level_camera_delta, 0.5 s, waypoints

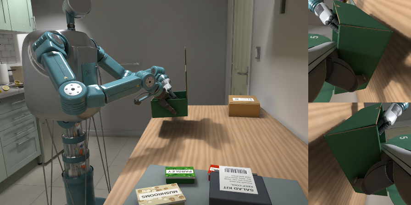R 82 270 1026, 60 80 -7, 18 -5 98, 3, tips 15 39 123, 21 56 124, 5 58 125. L 116 274 1267, 63 77 -11, 10 6 99, 3, tips 16 -40 122, 23 -57 124, 5 -59 124. Base. Camera 1230, -1 21 98, 100 4 0

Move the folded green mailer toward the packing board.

R500500499500500500497t505533481i499477489m499486493 L500500499500500500497t503468482i497520490m500511494 B525379528
